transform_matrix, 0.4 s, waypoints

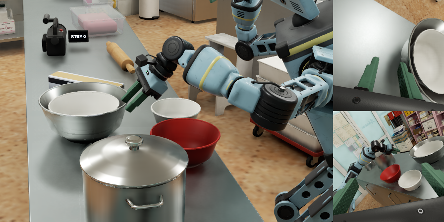R 386 -168 372, 35 94 -7, 88 -35 -32, 110. L 614 437 183, 66 13 -74, 46 -85 26, 33. Camera 280 1851 797, 14 -90 -40, -99 -16 1
right matrix: 0.322 0.881 0.346 0.386 -0.049 -0.349 0.936 -0.168 0.945 -0.319 -0.069 0.372; gripper: 0.110
left matrix: 0.596 0.460 0.659 0.614 0.514 -0.848 0.127 0.437 0.617 0.263 -0.742 0.183; gripper: 0.033

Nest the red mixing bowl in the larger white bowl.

right matrix: 0.323 0.881 0.347 0.386 -0.049 -0.350 0.935 -0.168 0.945 -0.319 -0.070 0.371
left matrix: 0.555 0.451 0.699 0.472 0.522 -0.843 0.129 0.484 0.647 0.293 -0.704 0.180
